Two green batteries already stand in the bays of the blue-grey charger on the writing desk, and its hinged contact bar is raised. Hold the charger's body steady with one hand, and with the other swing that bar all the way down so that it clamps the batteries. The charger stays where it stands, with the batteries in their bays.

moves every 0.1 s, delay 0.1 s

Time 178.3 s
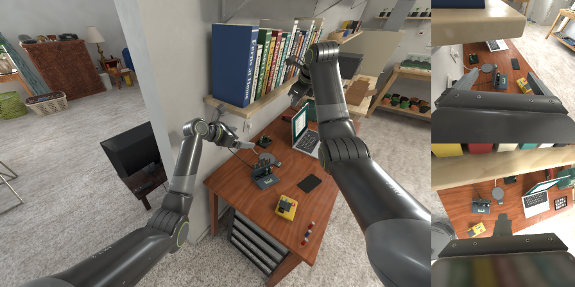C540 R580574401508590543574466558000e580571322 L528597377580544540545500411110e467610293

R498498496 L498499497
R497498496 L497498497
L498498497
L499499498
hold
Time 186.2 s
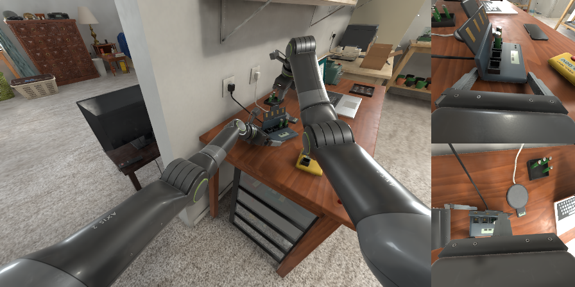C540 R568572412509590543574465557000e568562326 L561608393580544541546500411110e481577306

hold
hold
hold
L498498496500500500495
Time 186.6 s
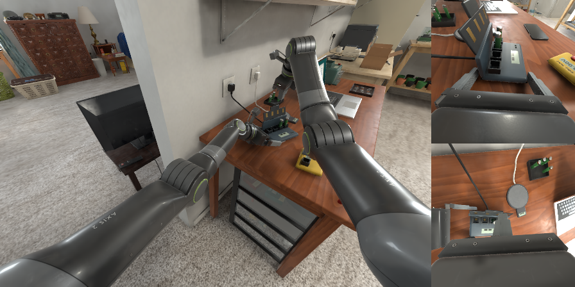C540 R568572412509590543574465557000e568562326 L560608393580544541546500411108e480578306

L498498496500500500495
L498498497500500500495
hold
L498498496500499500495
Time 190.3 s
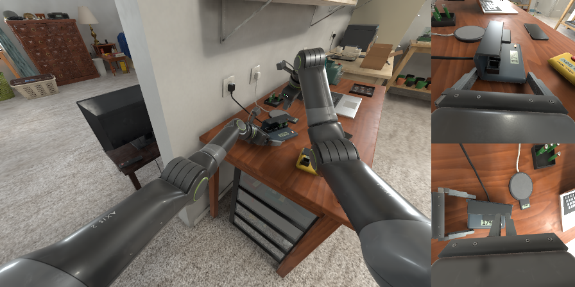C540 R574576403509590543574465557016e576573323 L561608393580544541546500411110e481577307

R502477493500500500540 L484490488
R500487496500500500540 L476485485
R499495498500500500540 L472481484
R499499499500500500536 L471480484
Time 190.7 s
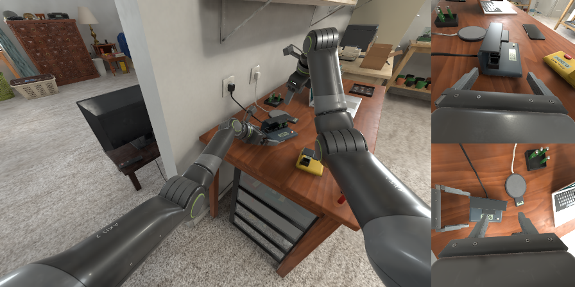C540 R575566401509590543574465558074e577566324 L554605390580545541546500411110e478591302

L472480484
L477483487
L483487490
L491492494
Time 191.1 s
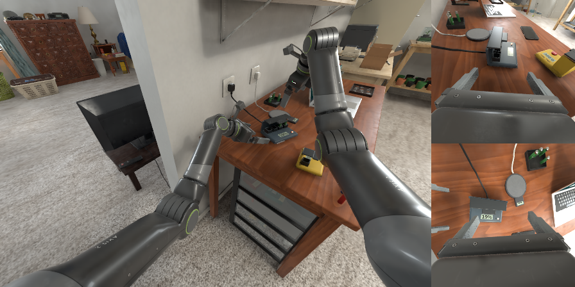C540 R576566401509590543574466558110e577566324 L542597384580544541546500411110e474601298

hold
hold
hold
hold
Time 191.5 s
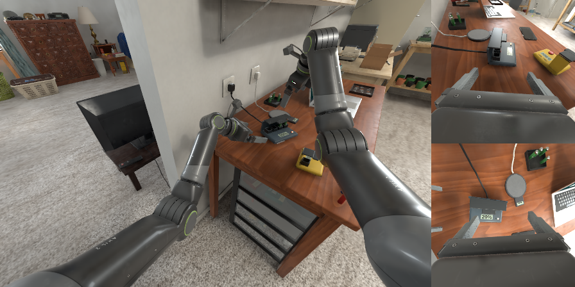C540 R576566401509590543574466558110e577566324 L540595382580544541546500411110e473602297

hold
L500498499
hold
hold
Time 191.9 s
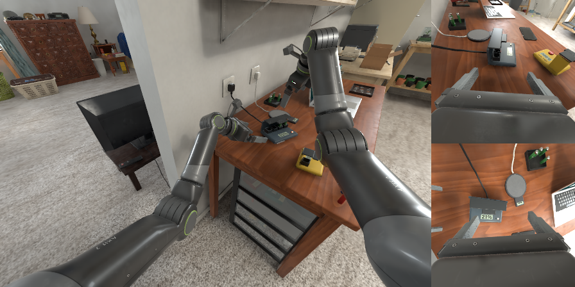C540 R576566401509590543574466558110e577566324 L540595382580544541546500411110e473602298

hold
hold
hold
hold
hold
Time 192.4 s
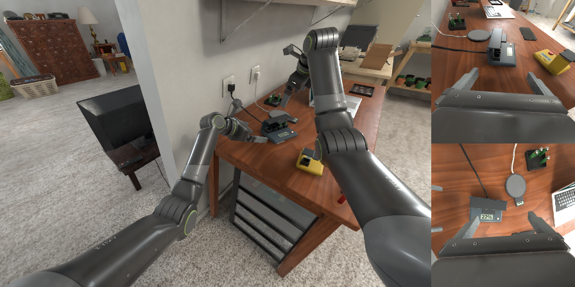C540 R576566401509590543574466558110e577566324 L540595382580544541546500411110e473602298

hold
hold
hold
hold
hold
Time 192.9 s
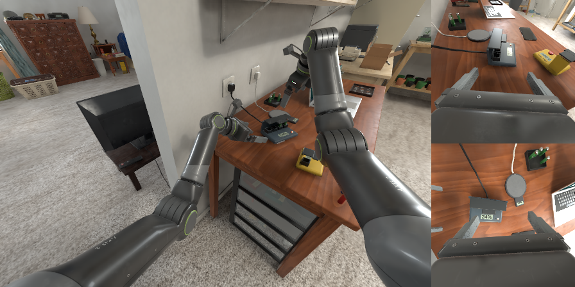C540 R576566401509590543574466558110e577566324 L540595382580544541546500411110e473602298

hold
hold
hold
hold
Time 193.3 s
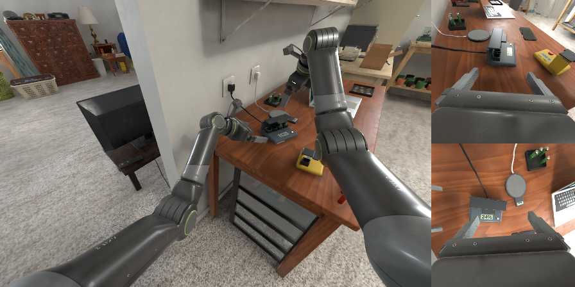C540 R576566401509590543574466558110e577566324 L540595382580544541546500411110e473602298

done
